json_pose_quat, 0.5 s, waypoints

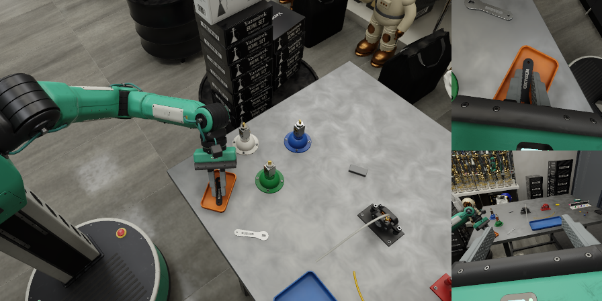R 455 -64 1222, 37 93 -7, 93 -36 10, 110. L 361 494 870, 46 -43 -78, -70 -72 -1, 15. Camera 757 260 1722, -46 33 -82, 69 72 -10
{"right": {"position": [0.455, -0.064, 1.222], "rotation": [0.354, -0.585, -0.440, -0.582], "gripper": 0.110}, "left": {"position": [0.361, 0.494, 0.870], "rotation": [0.121, 0.873, -0.355, 0.311], "gripper": 0.015}}

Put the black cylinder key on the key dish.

{"left": {"position": [0.361, 0.494, 0.872], "gripper": 0.027}}
